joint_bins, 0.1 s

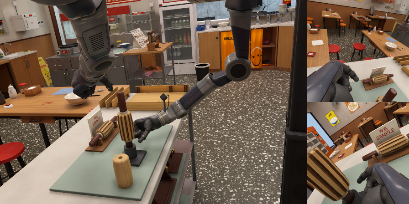R joints 33 11 -47 41 125 -42 -57, 479 -27 89, 9 93 -35, 100 -9 0, 36, tips 15 12 125, 15 82 125, 6 44 74, -10 41 66, -22 40 59. L joints 68 93 -124 117 0 -14 143, 458 140 362, 10 -70 -71, -99 -14 0, 36, tips 15 -12 124, 15 -82 125, 6 -44 74, -10 -40 66, -21 -39 59. Torso joints 806. Base. Camera -44 722 581, 45 -82 -36, -89 -44 -12

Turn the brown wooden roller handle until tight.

149 121 126 147 91 122 150 96 128 128 128 128 128 128 128 128 128 128 128 128 128 128 128 128 128 128 128 128 128 128 97 128 128 128 128 128 128 128 128 128 128 128 128 128 128 128 128 128 128 128
